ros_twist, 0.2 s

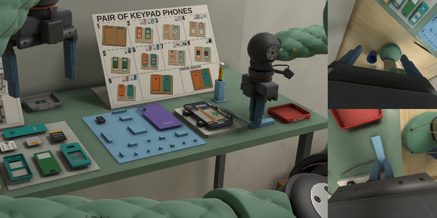R 473 -333 24, 0 1 -100, -92 39 0, 12. L 550 327 302, 0 0 -100, 0 -100 0, 110. Camera -111 798 604, 58 -71 -41, -77 -64 3

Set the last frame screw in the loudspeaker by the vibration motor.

right_twist: {linear: {x: 0.001, y: -0.003, z: -0.002}, angular: {x: 0.00, y: 0.00, z: 0.00}}
right_gripper: {position: 0.006}
left_twist: {linear: {x: 0.000, y: 0.000, z: 0.000}, angular: {x: 0.00, y: 0.00, z: 0.00}}
left_gripper: {position: 0.110}
